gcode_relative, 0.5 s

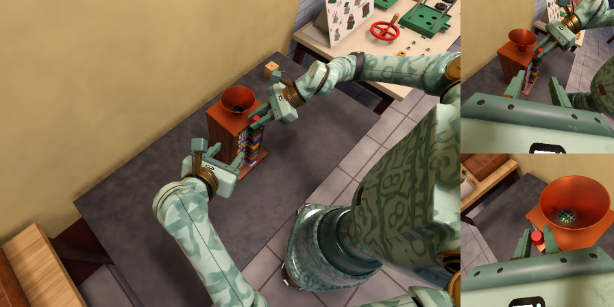R 514 -63 308, 64 41 -65, 53 -85 -1, 24. L 524 104 388, -4 -86 -50, -100 5 0, 50. Base. Camera 407 351 895, 19 -43 -88, -92 -39 -1

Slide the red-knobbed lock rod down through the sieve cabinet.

T1 G91 G1 X-0.3 Y0.3 Z-9.7 A0.0 B0.0 C0.0 S11.0
